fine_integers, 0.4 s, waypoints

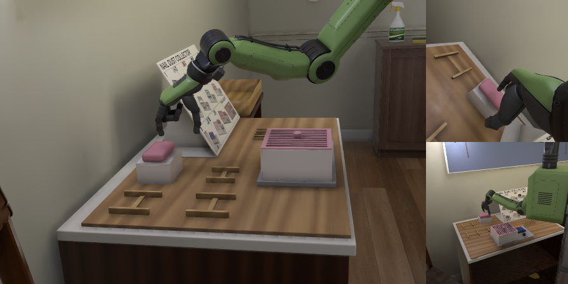R 590 -402 911, -8 -14 -99, 87 -49 0, 48, tips 15 4 124, 15 89 125, 7 44 74, -10 40 66. Base. Camera 1098 651 1238, -47 -83 -30, -86 51 -6
58951,-40151,91065,26332,15428,-2143,4765,1508,384,12441,1523,8926,12541,651,4372,7407,-988,4047,6576,0,0,0

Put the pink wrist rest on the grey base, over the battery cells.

62125,-44498,89615,28663,12339,-258,4751,1517,410,12443,1526,8944,12541,653,4305,7343,-989,4010,6536,1,0,2
